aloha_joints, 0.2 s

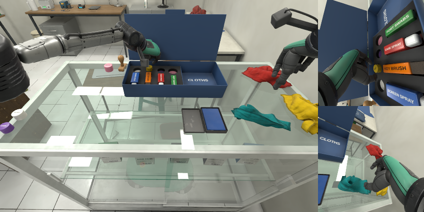R joints 115 81 -101 121 -113 83 -115, 454 -352 163, -1 1 -100, 90 -43 -1, 33, tips 15 14 125, 15 80 125, 7 43 74, -10 40 66, -21 39 59. L joints 96 18 -103 59 84 -36 -22, 699 45 76, 44 22 -87, -49 87 -3, 22, tips 15 -21 124, 15 -73 126, 7 -43 74, -10 -41 66, -22 -39 59. Torso joints 361. Base. Head 0 44. Camera 95 0 414, 70 0 -71, 0 -100 0
[1.668, 0.320, -1.796, 1.035, 1.471, -0.632, -0.380, 0.23, 0.015, -0.021, 0.124, 0.015, -0.073, 0.126, 0.007, -0.043, 0.074, -0.010, -0.041, 0.066, -0.022, -0.039, 0.059, 2.013, 1.420, -1.760, 2.104, -1.977, 1.448, -2.014, 0.34, 0.015, 0.014, 0.125, 0.015, 0.080, 0.125, 0.007, 0.043, 0.074, -0.010, 0.040, 0.066, -0.021, 0.039, 0.059, 0.361, 0.000, 0.000, 0.000, -0.002, 0.768]

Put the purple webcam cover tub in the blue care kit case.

[1.683, 0.327, -1.786, 1.048, 1.473, -0.652, -0.378, 0.23, 0.014, -0.022, 0.124, 0.015, -0.073, 0.126, 0.007, -0.044, 0.074, -0.010, -0.041, 0.067, -0.022, -0.039, 0.060, 2.013, 1.419, -1.760, 2.103, -1.977, 1.448, -2.014, 0.34, 0.015, 0.014, 0.125, 0.015, 0.080, 0.125, 0.007, 0.043, 0.075, -0.010, 0.040, 0.066, -0.020, 0.039, 0.059, 0.361, 0.000, 0.000, 0.000, -0.002, 0.767]
